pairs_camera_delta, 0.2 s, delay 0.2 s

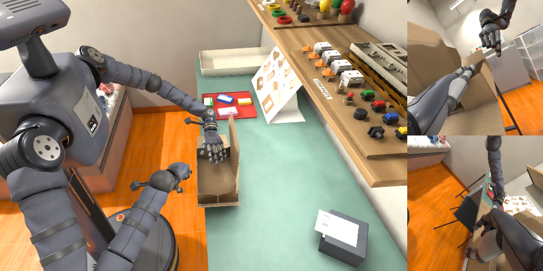R -83 177 920, 27 62 74, -1 -77 64, 26, tips 15 18 125, 15 74 126, 6 44 74, -10 41 66, -22 39 59. L 23 113 1075, -3 99 11, -18 -11 98, 28, tips 57 -104 74, 27 -144 97, 4 -150 106, -18 -145 97, -39 -121 86. Base. Camera 1664, -4 -73 -68

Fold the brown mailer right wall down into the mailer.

R: position x=+7 y=+59 z=-58 rotation rx=+13.5 ry=-2.2 rz=-1.4 grip=-9 thumb thumb_x=+0 thumb_y=+5 thumb_z=-1 index index_x=+0 index_y=-5 index_z=-1 ring ring_x=+0 ring_y=-1 ring_z=+0 little little_x=+0 little_y=+0 little_z=+0 | L: position x=-1 y=+13 z=+11 rotation rx=+0.3 ry=-1.6 rz=+1.8 grip=-1 thumb thumb_x=-3 thumb_y=-1 thumb_z=+1 index index_x=+0 index_y=+1 index_z=+1 middle middle_x=+0 middle_y=-3 middle_z=-4 ring ring_x=+0 ring_y=+0 ring_z=+0 little little_x=-1 little_y=+4 little_z=+4 | base forward=+0 left=+0 turn_left=+0.0
